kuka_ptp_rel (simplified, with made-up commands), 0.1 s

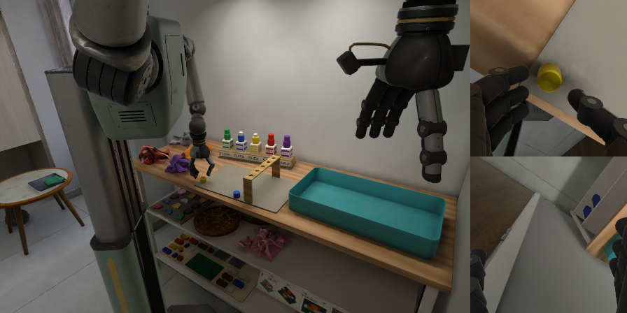R joints -27 141 25 98 -69 42 40, 516 -383 511, 0 0 -100, 0 100 0, 126, tips 0 -75 145, 23 74 147, 0 74 147, -23 74 147. L joints 35 95 -115 125 -12 -29 -91, 104 432 61, -1 -1 -100, 100 -8 0, 40, tips 0 29 145, 23 -28 146, 0 -28 147, -23 -28 147. Torso joints 926. Base. Camera 289 -753 670, -2 91 -41, 100 0 -5

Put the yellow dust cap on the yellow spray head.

L: PTP_REL {A1 -0.17, A2 -0.69, A3 -0.08, A4 -0.97, A5 0.35, A6 0.37, A7 0.05}
L: GRIP(39.8)
